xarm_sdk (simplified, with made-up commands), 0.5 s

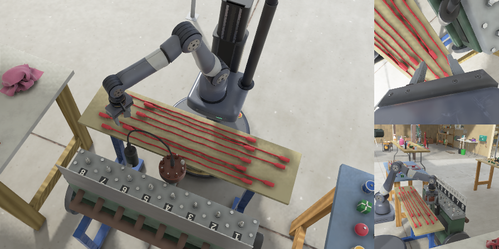R 481 -278 140, 2 5 -100, 94 -34 1, 55. Base. Camera 1100 217 1419, -47 -15 -87, -37 93 4
arm.set_servo_cartesian([481.2, -277.9, 140.2, 179.7, -3.1, 69.9])
arm.set_gripper_position(422)
base.move(0.0, 0.0, 0.0)

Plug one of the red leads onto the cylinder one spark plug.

arm.set_servo_cartesian([482.8, -308.8, 114.5, 180.1, 18.1, 77.5])
base.move(-0.1, 0.1, 0.0)
